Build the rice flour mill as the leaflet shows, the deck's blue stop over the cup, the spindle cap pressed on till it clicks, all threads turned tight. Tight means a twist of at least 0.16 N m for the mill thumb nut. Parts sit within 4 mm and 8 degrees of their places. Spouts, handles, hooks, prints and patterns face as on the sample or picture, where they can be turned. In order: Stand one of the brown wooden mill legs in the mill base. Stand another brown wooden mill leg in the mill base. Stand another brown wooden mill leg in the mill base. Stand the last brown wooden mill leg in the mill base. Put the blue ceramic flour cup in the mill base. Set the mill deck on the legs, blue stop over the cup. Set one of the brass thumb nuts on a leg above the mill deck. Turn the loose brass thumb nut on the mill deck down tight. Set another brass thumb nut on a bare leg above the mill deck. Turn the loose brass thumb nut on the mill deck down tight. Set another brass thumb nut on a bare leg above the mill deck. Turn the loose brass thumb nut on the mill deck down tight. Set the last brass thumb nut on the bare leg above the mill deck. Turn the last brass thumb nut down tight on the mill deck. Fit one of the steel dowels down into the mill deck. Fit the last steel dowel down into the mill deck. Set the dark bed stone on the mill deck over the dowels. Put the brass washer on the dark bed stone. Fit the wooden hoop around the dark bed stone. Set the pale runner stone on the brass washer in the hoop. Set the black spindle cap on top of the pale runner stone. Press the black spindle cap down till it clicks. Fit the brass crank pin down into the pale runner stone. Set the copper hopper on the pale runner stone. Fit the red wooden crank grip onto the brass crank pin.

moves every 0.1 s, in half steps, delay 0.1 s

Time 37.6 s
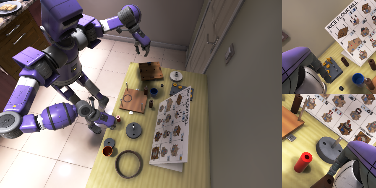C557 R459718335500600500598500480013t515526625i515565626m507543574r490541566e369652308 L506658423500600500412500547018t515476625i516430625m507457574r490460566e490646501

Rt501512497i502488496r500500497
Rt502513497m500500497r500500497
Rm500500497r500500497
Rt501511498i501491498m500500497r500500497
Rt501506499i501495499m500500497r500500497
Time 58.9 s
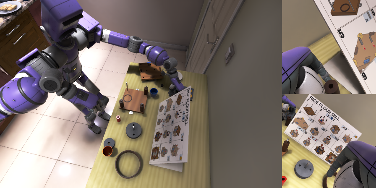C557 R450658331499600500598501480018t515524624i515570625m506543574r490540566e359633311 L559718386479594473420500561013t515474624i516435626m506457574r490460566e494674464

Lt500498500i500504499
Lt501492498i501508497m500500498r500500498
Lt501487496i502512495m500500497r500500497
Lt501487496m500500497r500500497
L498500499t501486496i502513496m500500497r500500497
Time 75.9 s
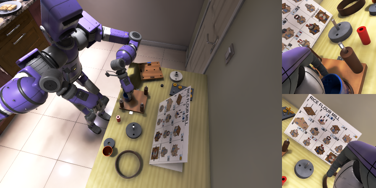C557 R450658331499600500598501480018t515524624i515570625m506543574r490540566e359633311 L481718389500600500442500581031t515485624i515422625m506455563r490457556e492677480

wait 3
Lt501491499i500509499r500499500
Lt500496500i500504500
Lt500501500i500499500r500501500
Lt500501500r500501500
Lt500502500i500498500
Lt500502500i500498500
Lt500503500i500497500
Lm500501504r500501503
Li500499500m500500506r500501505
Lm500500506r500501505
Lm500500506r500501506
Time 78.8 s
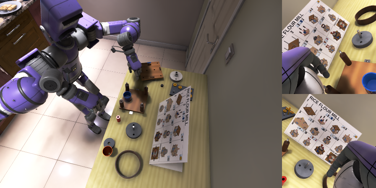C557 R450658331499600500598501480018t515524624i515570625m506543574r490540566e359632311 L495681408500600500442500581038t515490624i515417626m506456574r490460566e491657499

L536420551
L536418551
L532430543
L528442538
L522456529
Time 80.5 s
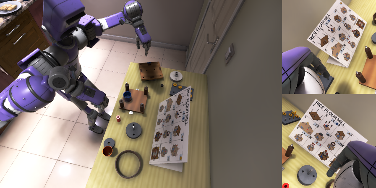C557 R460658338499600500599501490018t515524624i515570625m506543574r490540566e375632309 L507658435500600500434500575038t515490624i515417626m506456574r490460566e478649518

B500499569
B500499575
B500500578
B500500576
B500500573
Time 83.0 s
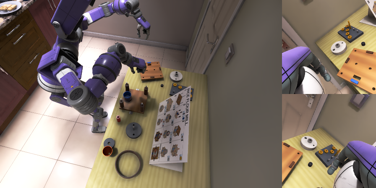C557 R501679406503599511600497503027t515517625i515576625m506543574r490540566e449634330 L513682489492599489411498545027t515483624i515424625m506457574r490460566e440662546

R507566541511538498500 L572576471491512503500
R508566542511536498500 L575574471489512502500
R508566542510536499500 L574576472488512504500e550526440
R507566543510538499500 L572574471489512505500
R507566543511538498500 L564564476492512502500
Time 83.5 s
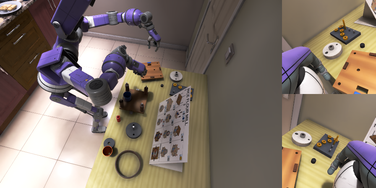C557 R504697417509598518595497469027t515517625i515576625m506543574r490540566e464639345 L532702481485597480417498555028t515483624i515424625m506456575r490460566e454670530

R508564539511536498500e545534566 L553552478493510500500
R505558535511532498500e536532558 L540538483494506501500
R504548529508526498500 L527526489497504501500
R502536523506520499500 L512514496
R502522516503514499500
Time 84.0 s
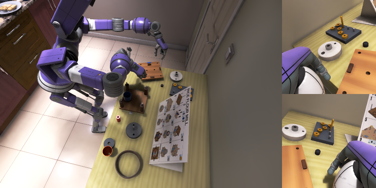C557 R506712427517596523582499443027t515517625i515576625m506543574r490540566e473648359 L542714477482596477421500561028t515483624i515424625m506456575r490460566e461671517

R500512507 L500500500
hold
hold
hold
R504512505503500499500 L496512495499500502500
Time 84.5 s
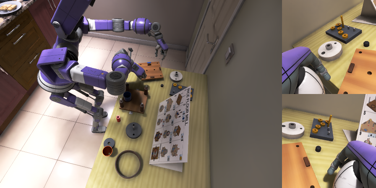C557 R506714428518596523580500439027t515517625i515576625m506543574r490540566e474649361 L543714477482596477421500561028t515483624i515424625m506456575r490460566e461671517

R508526510 L494528491
R509540511 L493542488
R508548510e506524516 L492548490
R506550506e504524515 L494550494
R503542502e502522508 L498542499
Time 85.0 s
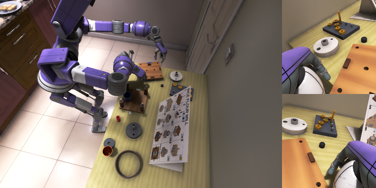C557 R507722430518595524579500439027t515517625i515576625m506543574r490540566e475654363 L541721475482595476421500561028t515483624i515424625m506456575r490460566e460676516

R501530503e501516506 L499530497
R502520504 L496520495
R506510509 L492510490
R510504514 L490504486
R512498515 L490500486
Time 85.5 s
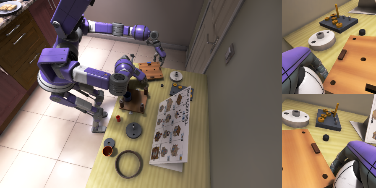C557 R508729432518595524580500439027t515517625i515576625m506543574r490540566e475658366 L540729473482595476421500561028t515483624i515424625m506456575r490460566e459679515

R508498513 L491500489
R508498510 L492500490t502499501i500501500
R506498509t502501500 L492498490
Rt504502500 Lt503495500i501504500m500500499r500500499
Ri501497500 Lt504490499i502509499m500500497r500500497
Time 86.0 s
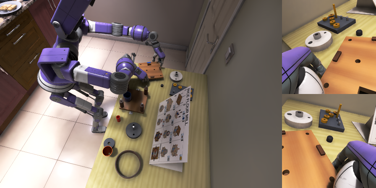C557 R510729434518596523579500439031t512515625i514578625m506543574r490540566e476658368 L538729471482596477420500560031t512485625i514421625m506456575r490460566e458680517

Rt504503500i501497500 Lt504487498i502512498
Rt504508499i502493499m500500499r500500499 Li502512499m500500497r500500497
R504496505t504513498i502488498m500500497r500500497 Lm500500497r500500497
R504496508t504515498i502486498 L495500489t504491499i502509499m500500497r500500497
R507496512m500500497r500500497 L494500487t504494500i502507500m500500497r500500497
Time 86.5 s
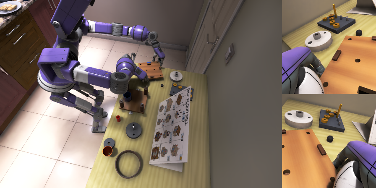C557 R510729434518596523579500439028t511517624i514577625m506543572r490540564e476658368 L538729471482596477420500560027t512482624i514424625m506456570r490460561e458680517

Rt505513499i502488499m500500497r500500497 L494498487t505496500i502505500m500500497r500500497
Rt506511499i502490499m500500497 L493498488t505497500i502503500m500500497r500499498
Rt507509499i502491499m500500497r500500497 Lt506497500i502503500m500500499r500499500
Rt507507500i502493500m500500497 Lt506497500i502502500m500500502r500499502
R504494508t508505500i502495500m500500497r500501498 Lt506496500m500500503r500500503
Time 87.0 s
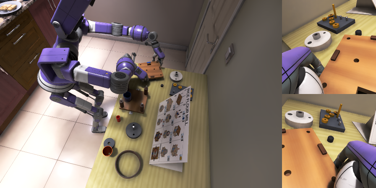C557 R511729435518596523579500439028t509518624i514577625m506543567r490540559e476659369 L538729471482596477420500560029t510483624i514423625m506456566r490459559e457681517

R504488508m500501498 L496492488t507495500i502505500r500500502
R504480508m500501500r500502500 L495482489t507492499i502508499m500500501r500500499
R504466505501496498500 L492468490497498501500t507490499i502510499m500499498r500499497
R503454502501492498500t508507500i502493500e499466487 L487456491497494501500m500500497
R502438497501486498500e493456474 L477440492500488500500t507491500i502508500m500500497r500499497e483480544
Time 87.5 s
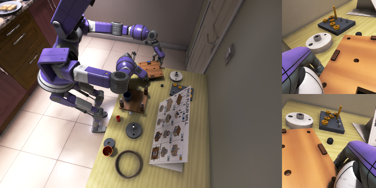C557 R511726435517596523580500440029t510517624i513578625m506544566r490542558e476657368 L538726471482596476420500559028t510483624i514423625m506456567r490458559e457680519

R500428493501480498500m500500499r500500499e487452462 L465430496500482500500t508492500i502506500m500500498e475476555
R497420491501476498500e481450453 L456422494497478501500t507494500i501504500e471474558
R492418490500474500500t508506500i502494500e477450451 L450422493499476502500t507495500i501504500m500500502r500501501
R491418492502472501500m500500501r500500501e473452453 L449422490499476502500t507497500i502503500m500501503r500501503
R492416490503472499500t508505500i502495499 L449418490497476501500t506497500i501502500m500501504r500501504
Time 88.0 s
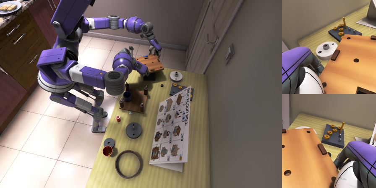C557 R509707431513596526590500457029t510517624i514578625m506544565r490542557e470642355 L528706472488596474409500542029t510483624i513422625m506456565r490458557e449672535

R491420492501474498500 L449422490497476501500m500500504
R490420493500474500500m500500501r500499501 L449420490499476502500t508494500i502506500
R490418493500472500500t508508500i502492500 L447418489499474502500t508491500i502509499m500499500r500500499
R490418493501472498500t507513499i502488499m500500499r500500499e466464465 L448420487500476500500i503511499m500499498r500499498
R491418496501474498500i502487499m500500498r500501498 L448420487500476500500i502509499m500500497r500499497
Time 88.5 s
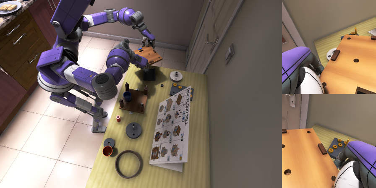C557 R507688427507596529597500477029t511517624i514578625m506544566r490541559e464636345 L517688471493595471403500522029t510483624i513422625m507456568r490459560e445666541

R489420498500474500500t507511499i502489499m500500497 L447418486499476502500t508492499i502506499
R489418498500472500500t507509499i502493499r500501498 L448416484497476501500t508493500i501504500m500500499e504452501
R489422498502472501500t507506500i501496500m500500499r500500499 L451422484500476500500t507494500i501503500m500500501r500500501
R490430501503476499500t507505500i501497500m500500501r500500501 L457432486500478500500t508493500i501505500
R492440502501480498500t506503500i501497500m500499503r500499503 L464442486499482502500
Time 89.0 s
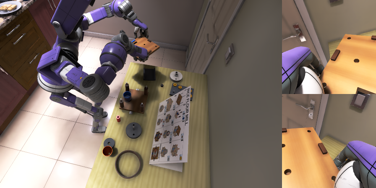C557 R504666425499595530600500502029t511517624i514577625m506545563r490543556e455629338 L503666470501596471400500497029t510484624i514423625m507456565r490458558e445653543

R493456503500486500500i502497500m500499504r500499503 L472456488499488502500
R495468504500490500500r500499503 L481468489500492500500
Rt507506500i502494500 L489482491
R496492507t507507499i502492499m500501500r500500499 Li501505500
Rt507508499i502491499m500501499r500501498 Lt507494500
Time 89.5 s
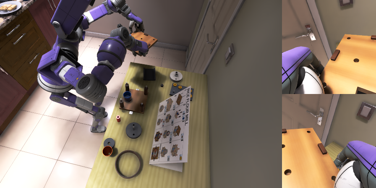C557 R503658424497595530599500510028t511517624i514578625m506544566r490541561e454627337 L498658469503596471401500489029t511483624i513423625m507456566r490458559e446649541

Ri502492499m500501498r500501497 Lm500500501r500501501
Rt506507500 Li501504500 B499499499
Lt507495500 B494496490
Ri501494500 Lm500500502 B485489475
R493498503501498498500 B474481458
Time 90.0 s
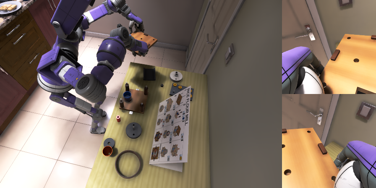C557 R502658421497596529600500509029t511517624i514576625m506545564r490542557e448627333 L498658466502595470400500491030t510483624i513422625m507456566r490459559e447649537

R491496499t507507500i502495500 B465475444
Rt507505500i502495500m500499501r500500501 B460471436
Ri501496500 B459471435
Rt506504500m500499502r500499502 B462473440
Rm500500502r500499502 B468478449
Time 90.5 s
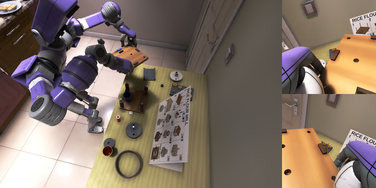C557 R480658384503595530600500490029t511517624i513577625m506544565r490542558e414627310 L484658429497596471400500509030t510483624i513422625m507456567r490459559e449649512

Rm500500502 B478484464
Rm500500502 B489492482
Ri502495500
hold
hold
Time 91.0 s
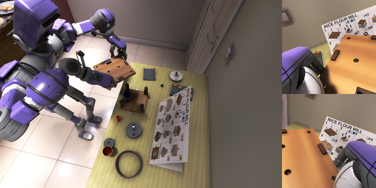C557 R464658366507595529598500479029t511517624i513578625m506544567r490541560e390628299 L473658410494596471402500520030t510483624i513422625m507456567r490459559e447649495

Rt506505500
hold
hold
hold
R504502508500496500500 L499504494500498500500
